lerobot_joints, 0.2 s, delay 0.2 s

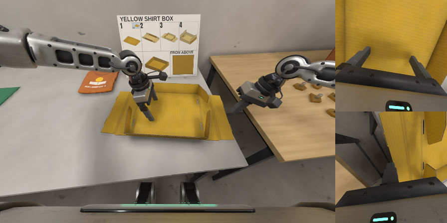R joints 95 71 -107 106 -74 67 -144, 411 -278 38, 1 34 -94, 10 93 34, 0. L joints 101 30 -115 100 -76 57 -30, 435 64 27, -2 -25 -97, -100 6 0, 109. Torso joints 335. Base. Head 0 52. Camera 116 0 402, 62 0 -78, 0 -100 0
{"right_j1.pos": 95.4, "right_j2.pos": 70.6, "right_j3.pos": -106.9, "right_j4.pos": 106.1, "right_j5.pos": -74.4, "right_j6.pos": 66.6, "right_j7.pos": -143.8, "right_grip.pos": 0, "left_j1.pos": 100.8, "left_j2.pos": 29.9, "left_j3.pos": -115.1, "left_j4.pos": 99.9, "left_j5.pos": -75.9, "left_j6.pos": 56.7, "left_j7.pos": -30.5, "left_grip.pos": 99, "t1.pos": 335.0, "forward.pos": 0.0, "left.pos": 0.0, "turn_left.pos": 0.0, "pan.pos": 0.1, "tilt.pos": 51.5}

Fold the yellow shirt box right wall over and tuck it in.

{"right_j1.pos": 93.9, "right_j2.pos": 71.0, "right_j3.pos": -107.3, "right_j4.pos": 105.8, "right_j5.pos": -75.2, "right_j6.pos": 65.0, "right_j7.pos": -146.7, "right_grip.pos": 0, "left_j1.pos": 100.1, "left_j2.pos": 29.6, "left_j3.pos": -115.5, "left_j4.pos": 99.8, "left_j5.pos": -76.7, "left_j6.pos": 56.0, "left_j7.pos": -30.1, "left_grip.pos": 99, "t1.pos": 335.0, "forward.pos": 0.1, "left.pos": 0.0, "turn_left.pos": 0.0, "pan.pos": 0.2, "tilt.pos": 51.5}
